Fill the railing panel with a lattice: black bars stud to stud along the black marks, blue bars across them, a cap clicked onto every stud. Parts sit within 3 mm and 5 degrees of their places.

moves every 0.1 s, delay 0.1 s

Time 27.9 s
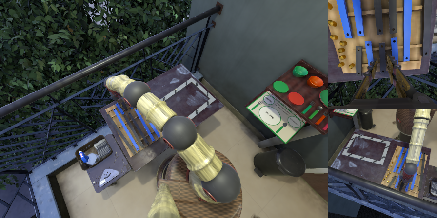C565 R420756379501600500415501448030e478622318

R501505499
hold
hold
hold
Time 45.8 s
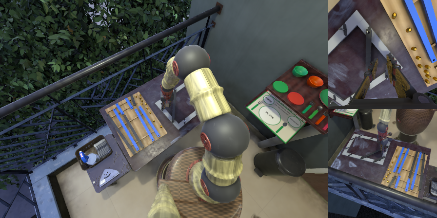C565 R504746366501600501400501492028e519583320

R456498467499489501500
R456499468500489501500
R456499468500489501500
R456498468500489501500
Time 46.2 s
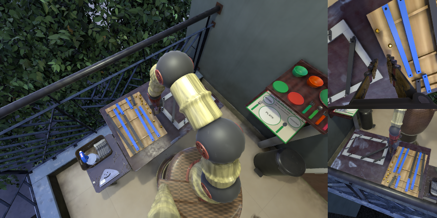C565 R485746352501600500403501477028e506582312

R456498468500490501500
R456498468499490501500
R456498468499489501500
R456498468500489501500
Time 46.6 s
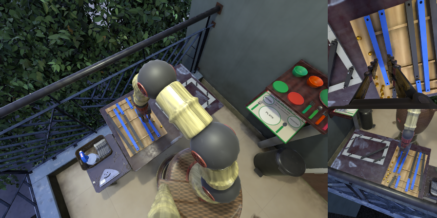C565 R465746339501600500408501462028e494582303

R458499469500490501500
R460501471499491501500
R469506477499493501500
R480512484499495500500
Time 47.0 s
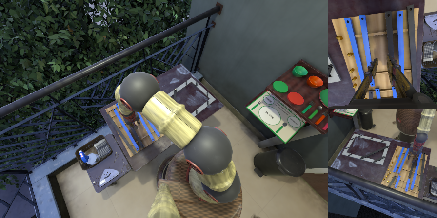C565 R448746327500600500414501449028e484584295

R490513493500497501500
R498510498500499501500
R501504500
R501501499
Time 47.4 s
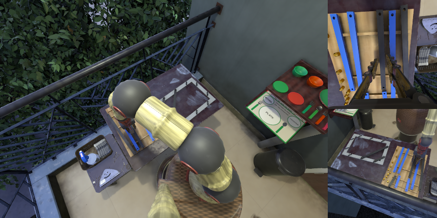C565 R444752324501600500416500445028e482588295

hold
R501498499
hold
hold
R501503499
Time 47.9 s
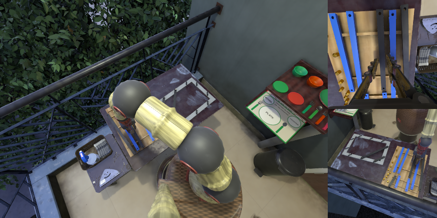C565 R444752324500600500416500445028e481589295

R501508499
R501513499
R501513499500500500491
R501509499
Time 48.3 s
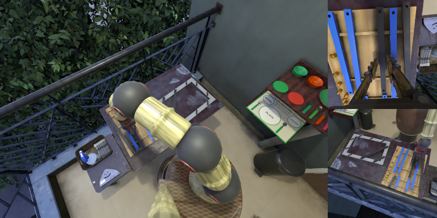C565 R444757324500600500416500446028e480593297

R500502499
R501499499
R501498499500500500487
hold
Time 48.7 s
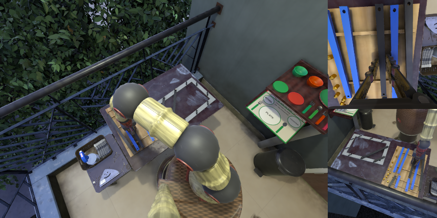C565 R444759324500600500416500446021e479594297

hold
R501498499500500500492
hold
hold
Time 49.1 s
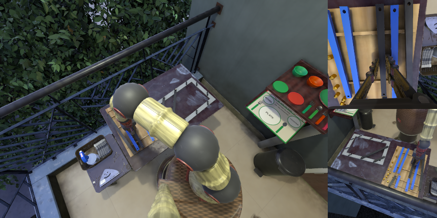C565 R444759324500600500416500446020e480594297

hold
hold
R500492499
R501484500
R506471504500501501500
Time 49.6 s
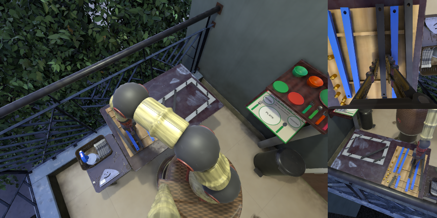C565 R445756324500600500416500445020e481592296

R515463508500502500500
R529470516500504500500
R541484522500506500500
R547494526500507500500
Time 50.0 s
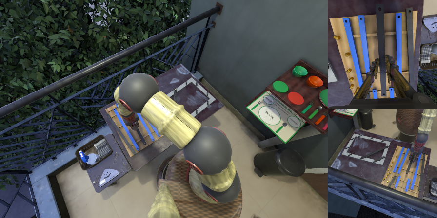C565 R456746331499600499413499450020e490582299

R546497527501507499500
R546497526501507499500
R546497525500507499500
R546497526500507499500
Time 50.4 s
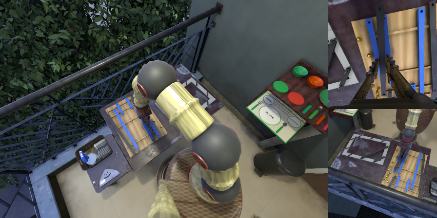C565 R475745342499600499408499460020e502580307

R547497526501507499500
R547497526501507500500
R546497526500507500500
R546497527500507499500
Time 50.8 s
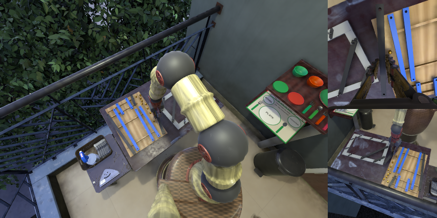C565 R495746353499600499405499470020e515580315

R546497527501507499500
R546497527501507499500
R547497526501507499500
R547497527501507499500
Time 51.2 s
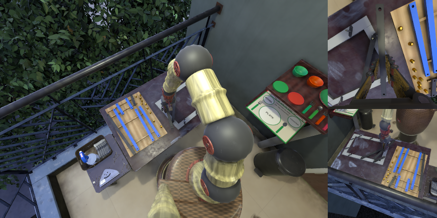C565 R515745364500600499402499480020e528581321

R547498527500506500500
R546497527500506500500
R546497527501507499500
R547497526501507499500
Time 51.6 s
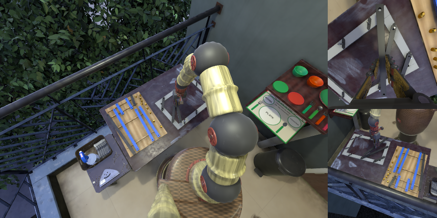C565 R534746376499600499401499490020e541584326

R547497527501507499500
R546497527501507499500
R546497527501507499500
R546497527501507500500
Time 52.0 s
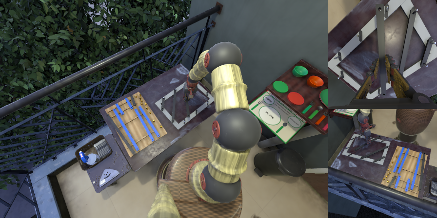C565 R554746387500600499400500500020e553588330

R545497526500507500500
R541500523500506499500
R534503519501505499500
R521507512
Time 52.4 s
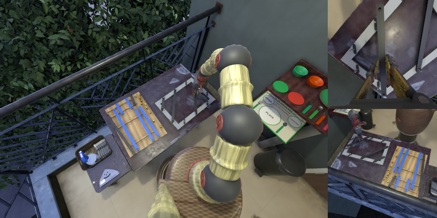C565 R571747397499600499400499510020e563594334

R511509505501501499500
R503509501
R500507500
hold
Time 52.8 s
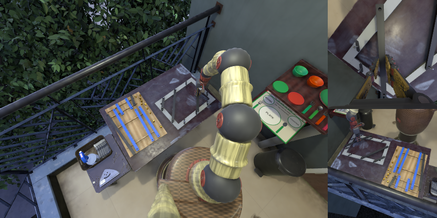C565 R574752399500600500401500511020e565598336

R500499499
hold
hold
R500500499
R500502499
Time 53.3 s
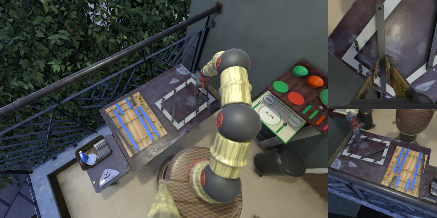C565 R574753399500600500401500511020e565599336

R500503499
R501502500
R501500499
hold
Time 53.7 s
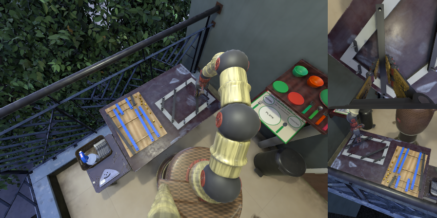C565 R574755399500600500401500511020e565601337

hold
hold
R500500499
R500504499
R500508499
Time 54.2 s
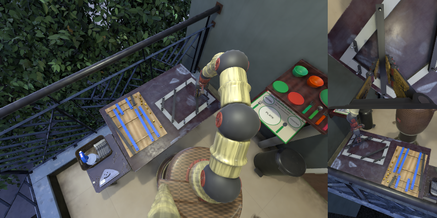C565 R574756399500600500401500511020e565602337

R500509499
R500507500
R501505500500500500510
R501502499500500500508
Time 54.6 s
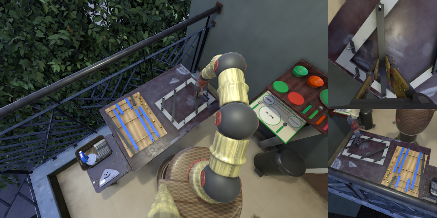C565 R574761399500600500401500511020e565606338

hold
hold
hold
hold
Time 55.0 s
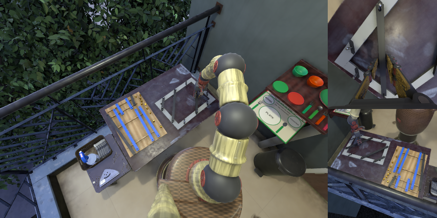C565 R574761399500600499401500511029e565606339

hold
hold
R500491499
R499482499
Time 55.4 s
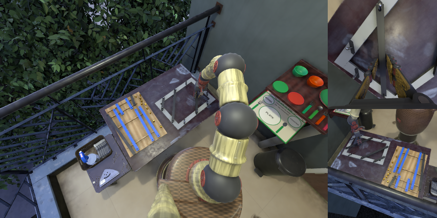C565 R574760399500600499401500511028e565605338

R495469499
R487463497500499501500
R470469497500497501500
R454483496500495500500
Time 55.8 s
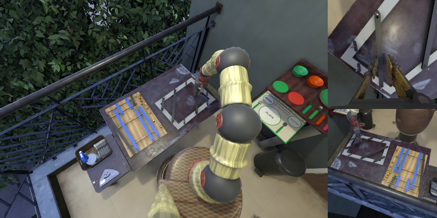C565 R567747399499600500400499509028e560594335

R446494496500494500500
R445497497500494500500
R446498496499494500500
R446497496500495501500
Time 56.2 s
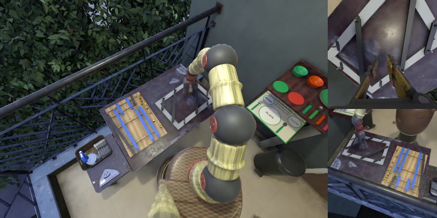C565 R544746397501600500400501500028e547592334

R446498496500495501500
R446498496500494501500
R446498496500494501500
R446498496500494501500
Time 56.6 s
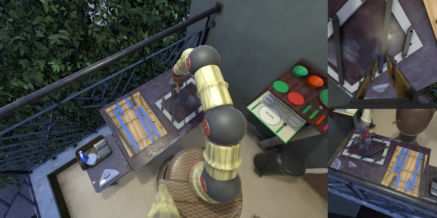C565 R520746396500600500400500491028e533593333

R446499496500494501500
R446498496500495501500
R446498495500495501500
R446498496500494501500
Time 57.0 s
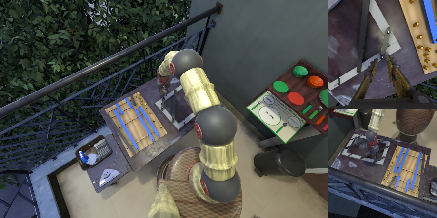C565 R497746395501600500401500483028e519596331

R446498496500494501500
R446498496500494501500
R446497495501494501500
R446497496501495501500
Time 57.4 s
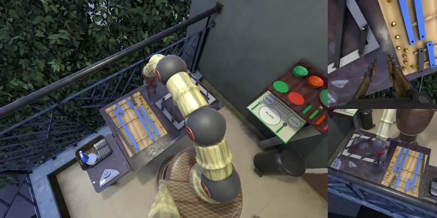C565 R473746394500600500403500474028e506600328

R446498496500495501500
R446498496500494501500
R448499495500494501500
R451500496500495501500
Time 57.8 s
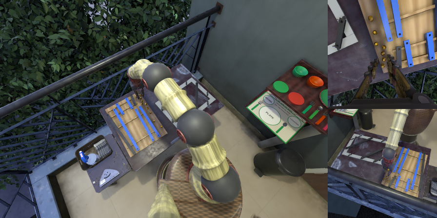C565 R450746392501600500406500466028e495607326

R462505497500496501500
R474511497
R488512498501499501500
R497510499501499501500
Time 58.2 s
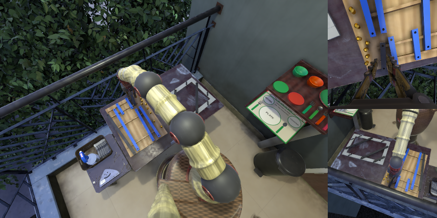C565 R438750391501600500407500462028e488616325

R501504499
hold
hold
R501498499
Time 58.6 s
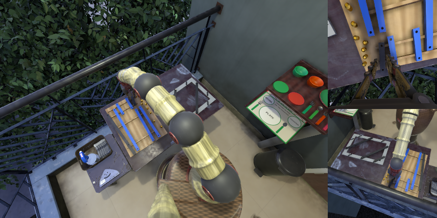C565 R437752392500600500408500462028e488617325

R501499499
R501503499
R501508499
R501512499
R501512499500500500491
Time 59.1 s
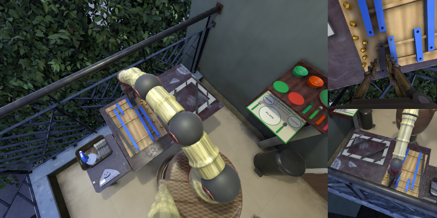C565 R437755392500600500408500462028e488621325

R501508499
hold
R501499499
hold
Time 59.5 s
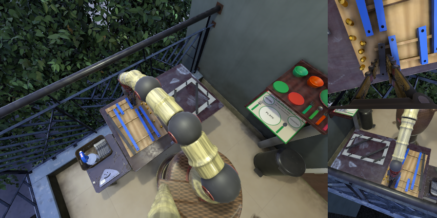C565 R438759391500600500408500462021e488623326

R501497499500500500492
hold
hold
hold
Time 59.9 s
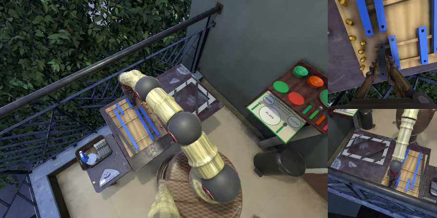C565 R438759392500600500408500462020e488623326

hold
hold
hold
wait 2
R501496498
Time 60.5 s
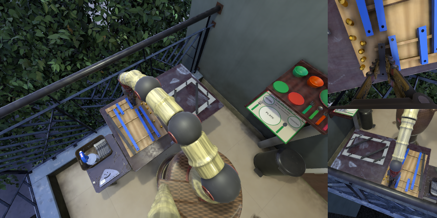C565 R438759391500600500408500462020e488623326

hold
hold
R501498499
R501497499
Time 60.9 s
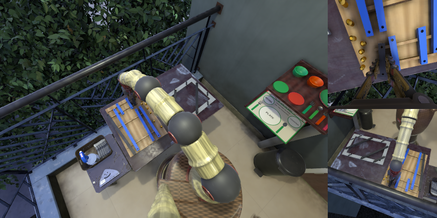C565 R438758391500600500408500462020e488623326

R501490499
R502481499
R510470499500501500500
R521465500500502500500
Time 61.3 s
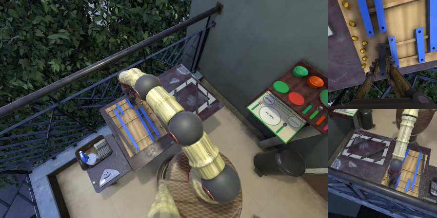C565 R440752391500600500407500462020e489616325

R537472501500503500500
R551487500499504500500
R557496501499505500500
R557498502500505499500
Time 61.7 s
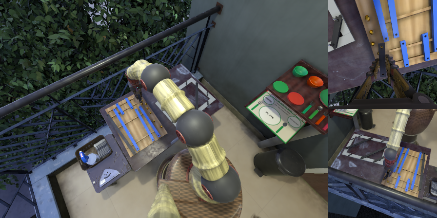C565 R458745392499600500405499468020e499603326

R556497501500505499500
R556497500500505499500
R556497501500505499500
R557498501500505499500
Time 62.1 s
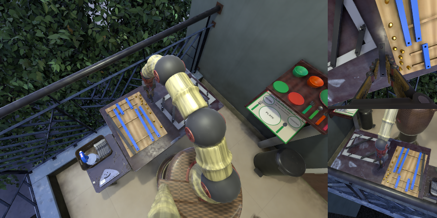C565 R482745393500600500403499475020e512597329

R556498501500505500500
R556498501500505500500
R556497501500505499500
R556498501500505499500
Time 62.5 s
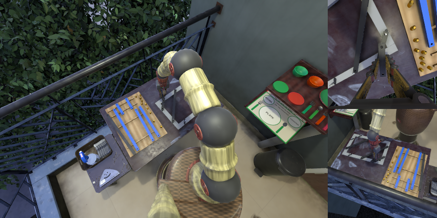C565 R506745393499600500402499483020e525593331

R556498501500505499500
R556498501500505499500
R556497501500505499500
R556497501500505500500
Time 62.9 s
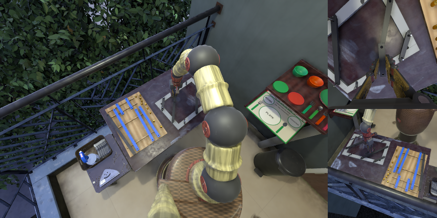C565 R530745394500600500400499490020e539591332

R556498500500505500500
R556499500500505499500
R556498501500505499500
R556498502500505499500
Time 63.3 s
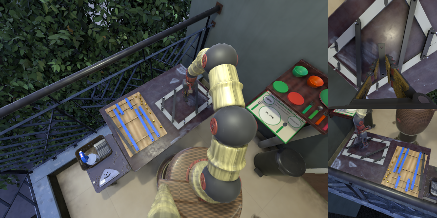C565 R554746395499600499400499498020e553591333

R556498501500504499500
R556498500500504499500
R556497501501505499500
R556497502501505499500
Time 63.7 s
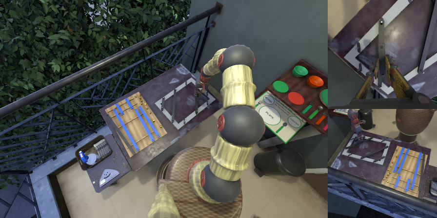C565 R578746395499600500400499505020e567592332

R551500501500505500500
R543503501500504500500
R529508501
R515511500500501499500
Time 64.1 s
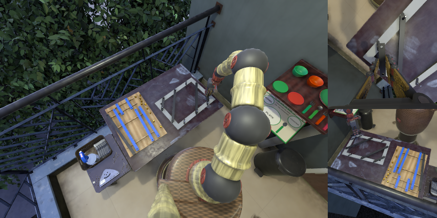C565 R596748396499600500401499510020e578597332

R505510499
R500507499
R499503500
hold
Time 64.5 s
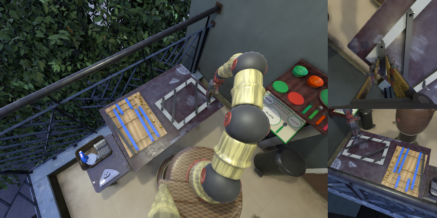C565 R598752396500600499401500511020e579600333

R499498499
hold
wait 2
R499498500
hold
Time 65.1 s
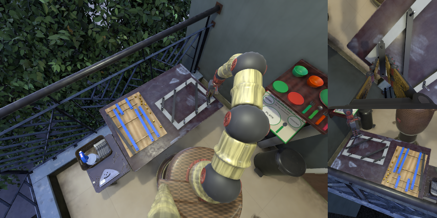C565 R597752396500600499401500511020e579600334

R499499499
hold
hold
hold
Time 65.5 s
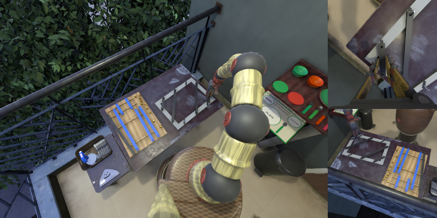C565 R597753396500600499401500511020e579600334

R500499500
R500502500
R500503500
R500503499
hold
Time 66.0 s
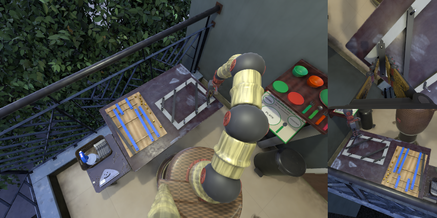C565 R597754396500600499401500511020e579602334

hold
hold
R500501499
R500505499
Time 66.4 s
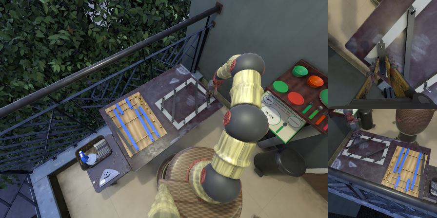C565 R597755396500600499401500511020e579603334

R499509499
R499510500
R500509499
R500506499501500500510
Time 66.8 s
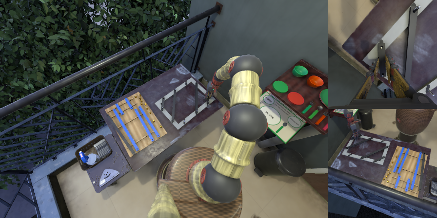C565 R597760396500600499401500511020e579607336

R500502499501500500509
hold
hold
hold
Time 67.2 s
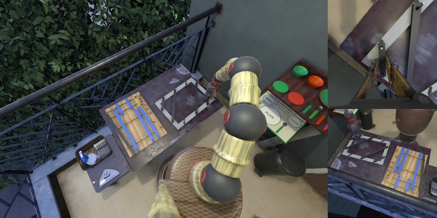C565 R597761396500600500401500511027e579607336

hold
hold
hold
R500491499
